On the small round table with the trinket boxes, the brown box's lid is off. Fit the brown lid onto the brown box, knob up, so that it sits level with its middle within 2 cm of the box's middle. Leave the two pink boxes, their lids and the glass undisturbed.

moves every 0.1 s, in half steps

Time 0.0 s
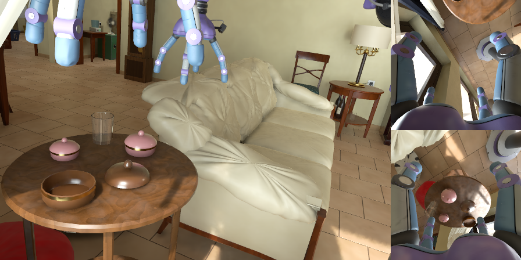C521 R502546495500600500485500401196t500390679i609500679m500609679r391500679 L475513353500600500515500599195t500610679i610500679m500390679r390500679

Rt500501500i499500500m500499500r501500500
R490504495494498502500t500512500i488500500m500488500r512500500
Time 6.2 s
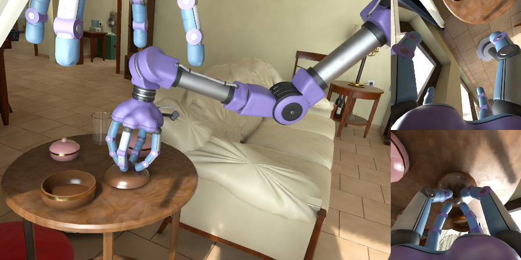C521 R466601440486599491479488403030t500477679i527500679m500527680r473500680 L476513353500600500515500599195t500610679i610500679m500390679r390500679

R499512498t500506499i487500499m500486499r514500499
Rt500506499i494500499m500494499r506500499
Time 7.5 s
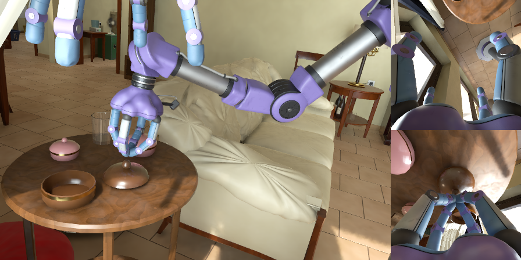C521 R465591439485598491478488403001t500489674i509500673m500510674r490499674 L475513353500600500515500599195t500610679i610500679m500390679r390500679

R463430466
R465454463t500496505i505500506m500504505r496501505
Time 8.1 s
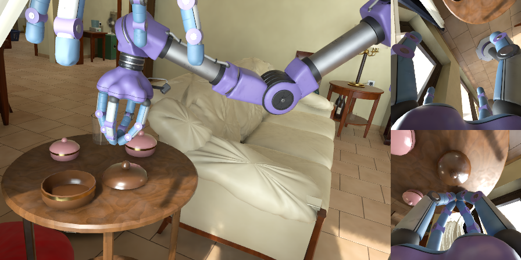C521 R459580433486599491478488403006t500487679i513500679m500513679r487500679 L475513353500600500515500599195t500610679i610500679m500390679r390500679

Rt500506500i495500500m500494500r505500500
R501502502t500492499i507500499m500508499r493500499
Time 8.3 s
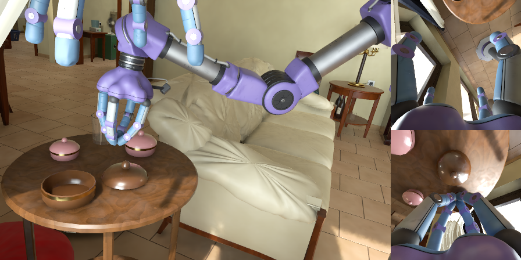C521 R459580433486599491478488403004t500489680i512500680m500512680r487500680 L475513353500600500515500599195t500610679i610500679m500390679r390500679

R503506503t500481499i519500499m500524501r478500501
R506512506t500471499i529500499m500526500r473500500
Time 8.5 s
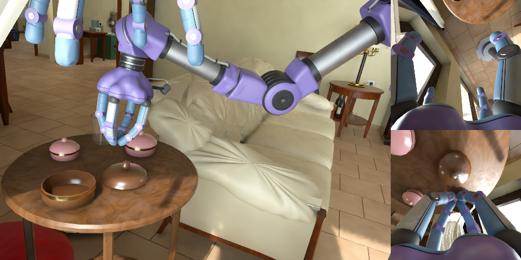C521 R459581433485599491478488403019t500481679i518500679m500519679r481500679 L475513353500600500515500599195t500610679i610500679m500390679r390500679

R511518509m500523499r477500499
R515524514t500487500r487500499
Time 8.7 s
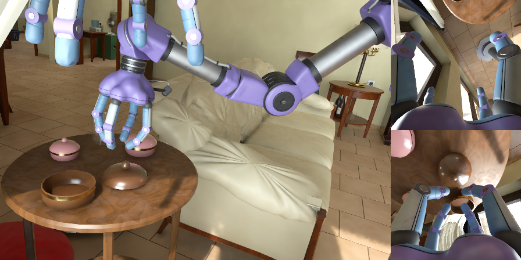C521 R460583434485599491478488403054t500462679i536500679m500535680r464500679 L475513353500600500515500599195t500610679i610500679m500390679r390500679

R516530516m500507499
R515536518
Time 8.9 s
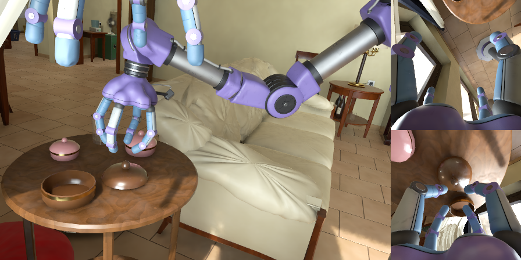C521 R462586436485599491478488403064t500458679i541500679m500541679r459500679 L475513353500600500515500599195t500610679i610500679m500390679r390500679

R516544516
R513546515
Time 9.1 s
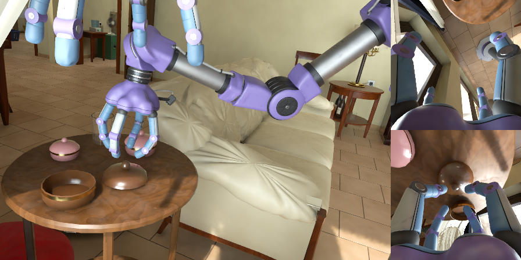C521 R463590437485599491478488403065t500457679i542500679m500542679r458500679 L475513353500600500515500599195t500610679i610500679m500390679r390500679

R509546509
R504542507
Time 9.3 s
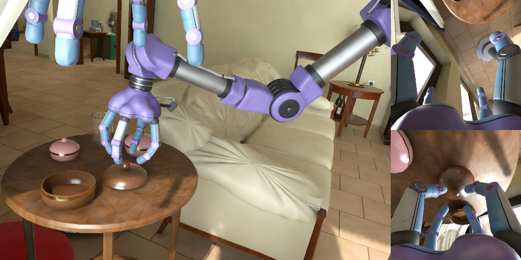C521 R464595439486599491478488403065t500457679i542500679m500542679r458500679 L475513353500600500515500599195t500610679i610500679m500390679r390500679

R503536503
R500526500t500510500i491500500m500492500r508500500
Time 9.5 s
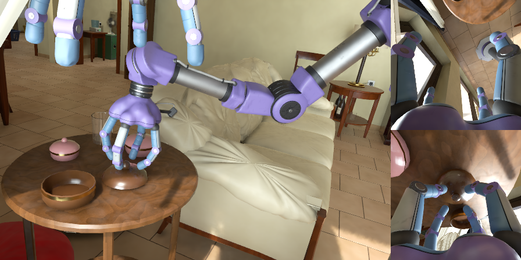C521 R465599439486599491478488403066t500457679i542500679m500542679r458500679 L475513353500600500515500599195t500610679i610500679m500390679r390500679

R497520499t500513500i488500500m500488500r512500500
R497514499t500513500i487500500m500488500r512500500
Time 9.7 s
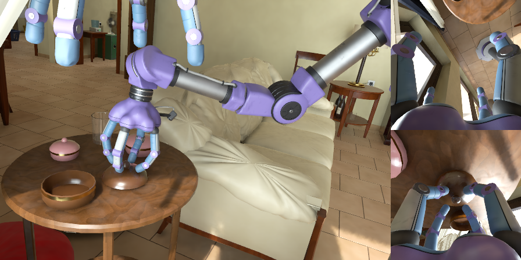C521 R464601439486599491479488403051t500466679i536500679m500536679r464500679 L475513353500600500515500599195t500610679i610500679m500390679r390500679

R499508498t500513500i487500500m500488500r513500500
Rt500513500i487500500m500488500r513500500
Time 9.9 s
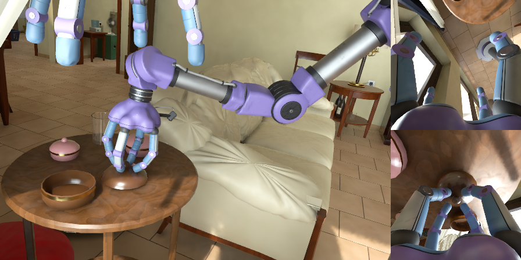C521 R464601439486599491478488403037t500473680i530500679m500530679r471500679 L476513353500600500515500599195t500610679i610500679m500390679r390500679

R499510498t500513499i487500499m500487499r513500499
Rt500507499i494500499m500489499r507500499
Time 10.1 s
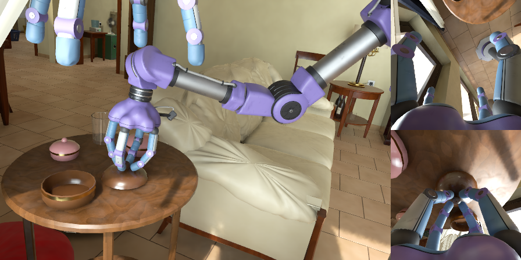C521 R464601439486599491478489403023t500481680i522500679m500523680r479500680 L476513353500600500515500599195t500610679i610500679m500390679r390500679

Rt500501499i494500499m500499499r502500499
Rt500507496i491500495m500490494r509500495
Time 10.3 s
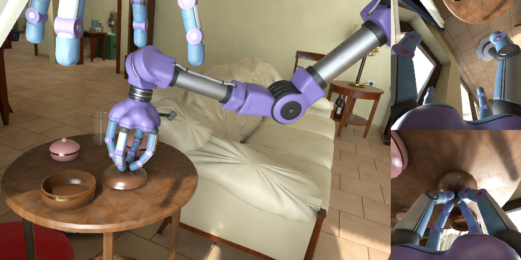C521 R464601439486599492478489403022t500481680i521500679m500522680r479500680 L476513353500600500515500599195t500610679i610500679m500390679r390500679

Rt500515492i481500489m500480488r520500488
Rt500521488i473500483m500471482r529501482
Rt500521487i473500482m500470481r529500481
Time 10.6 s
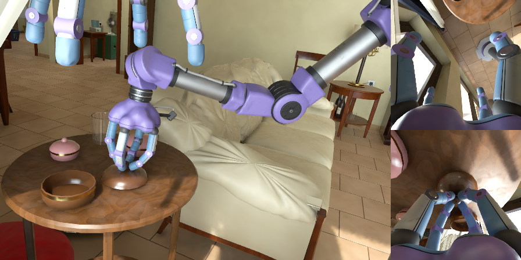C521 R464601439486599492478489403019t500483678i519501678m500521679r481500678 L476513353500600500515500599195t500610679i610500679m500390679r390500679

R499504496t500520488i473500483
R499498496r528500482
R499494498
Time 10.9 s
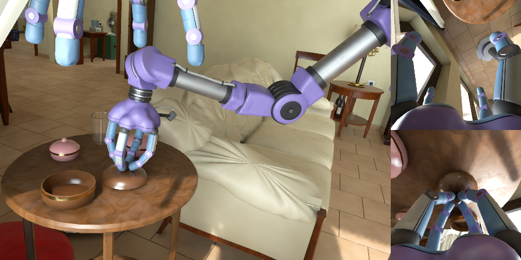C521 R464601439486599491478489403019t500483678i519501678m500521679r481500678 L475513353500600500515500599195t500610679i610500679m500390679r390500679

R499486498
R500478500
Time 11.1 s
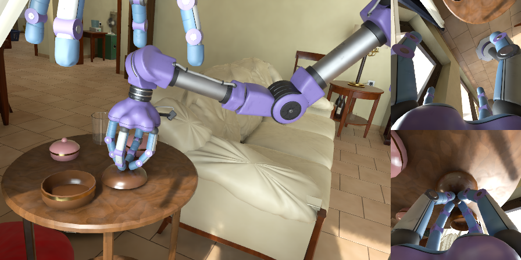C521 R464600439486599491479488403019t500483678i519501678m500521679r481500678 L475513353500600500515500599195t500610679i610500679m500390679r390500679

R500472500
R500466500
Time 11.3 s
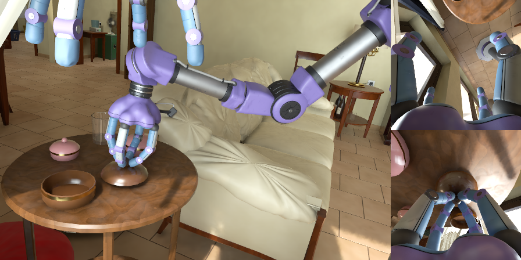C521 R464598439485599491478488403019t500483678i519501678m500521679r481500678 L475513353500600500515500599195t500610679i610500679m500390679r390500679

R500464500
R500468500
